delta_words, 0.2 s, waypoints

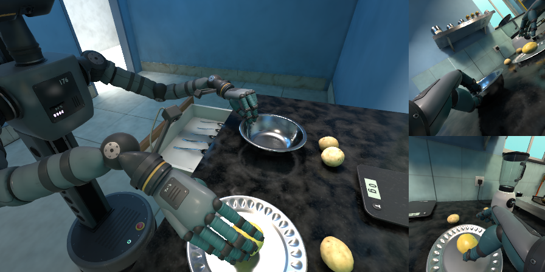R 33 329 205, 64 77 7, 48 -32 -81, 93, tips 15 -7 124, 21 101 126, 4 101 126, -12 102 122, -27 98 106. L 136 380 599, 42 70 -58, -41 72 57, 0, tips 15 -40 123, 24 -52 125, 6 -52 125, -9 -40 58, -21 -40 53. Camera 571, -3 59 80, 100 5 0

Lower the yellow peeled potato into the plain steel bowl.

R right 3 down 9 away 1 open 1t500499500i500500500m500500500r500499500l499504499 L left 10 up 7 near 6 cw 3t505463478i494520489m498521486r499499499l500499499
